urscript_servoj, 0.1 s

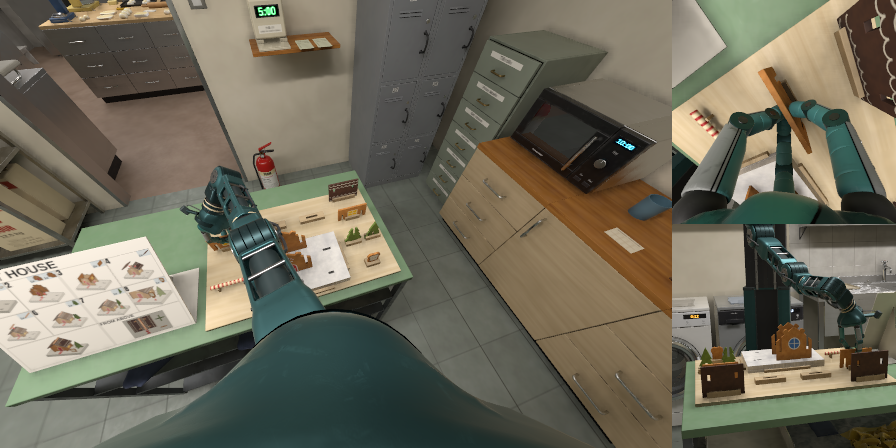R joints -31 59 32 46 -98 76, 521 375 80, 0 14 -99, 72 -68 -10, 3, tips 0 -6 153, 14 8 153, -7 4 152. Torso joints 664. Base. Camera 104 -1 730, 59 -1 -81, -2 -100 0
servoj([-0.5377, 1.0246, 0.5659, 0.7961, -1.7018, 1.3224])
rq_move(250)
set_thumb([0.000, -0.006, 0.153])
set_index([0.014, 0.008, 0.153])
set_middle([-0.007, 0.004, 0.152])
set_torso([0.664])
set_base([0.000, 0.000, 0.0000])

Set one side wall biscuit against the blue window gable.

servoj([-0.5379, 1.0182, 0.6386, 0.8033, -1.7491, 1.3719])
rq_move(255)
set_thumb([0.000, 0.004, 0.147])
set_index([0.002, 0.001, 0.146])
set_middle([0.004, -0.002, 0.145])
set_base([0.000, 0.000, 0.0005])
